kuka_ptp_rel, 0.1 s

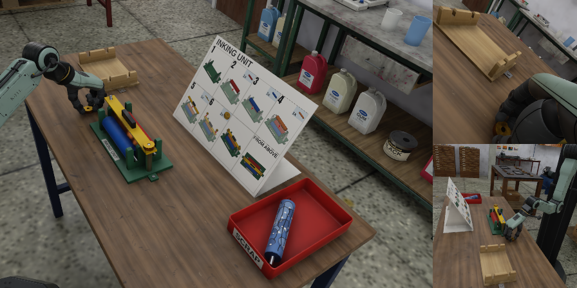R joints 18 1 112 -9 -77 14, 548 -168 19, 0 0 -100, 84 -55 0, 19, tips 20 38 148, 31 76 150, 7 76 149, -13 49 76. Torso joints 704. Camera -377 -648 776, 75 4 -66, 16 -98 12

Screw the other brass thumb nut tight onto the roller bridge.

PTP_REL {A1 0.00, A2 0.06, A3 0.21, A4 0.01, A5 -0.26, A6 -0.04}
GRIP(4.6)
